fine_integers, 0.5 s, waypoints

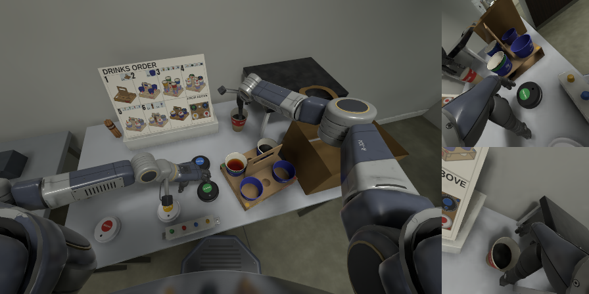R 712 -92 147, 0 0 -100, 100 -4 0, 96, tips 15 -12 123, 23 106 124, 6 106 126, -10 40 66, -21 39 59. L 353 103 84, -1 0 -100, -40 92 0, 96, tips 15 12 123, 23 -105 124, 6 -106 126, -10 -40 66, -22 -39 59. Base. Head 0 56. Camera 105 1 721, 56 0 -83, 0 -100 0
71226,-9216,14719,-22656,-21732,-70,9600,1479,-1203,12287,2344,10558,12402,645,10601,12553,-973,4016,6579,-2131,3867,5919,35299,10341,8356,6406,-30683,-38,9600,1516,1207,12307,2339,-10532,12437,632,-10586,12580,-969,-4012,6578,-2169,-3872,5916,0,0,0,-4,9775

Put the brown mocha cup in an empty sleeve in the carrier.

71358,-9210,10495,-22656,-21743,-97,9600,1461,-1261,12315,2322,10566,12434,640,10600,12550,-977,4007,6580,-2079,3874,5886,35342,10330,8341,6405,-30677,-31,9600,1525,1189,12361,2331,-10517,12487,626,-10587,12572,-969,-4011,6584,-2136,-3883,5872,24,-46,-5,-7,9771
